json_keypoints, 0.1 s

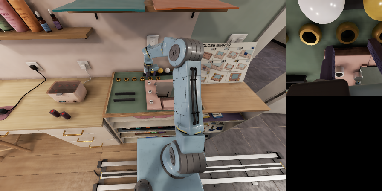R 629 118 58, -1 1 -100, 17 -99 -1, 51. Base. Camera 16 181 576, 62 -3 -79, -4 -100 0
{"arm": {"points": [629.7, 117.2, 178.2, 623.2, 152.9, 58.4, 635.0, 83.0, 57.9]}, "base": [0.0, 0.0, 0.000]}

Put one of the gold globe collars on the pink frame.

{"arm": {"points": [631.6, 116.1, 170.2, 625.2, 151.8, 50.4, 637.0, 81.9, 49.9]}}
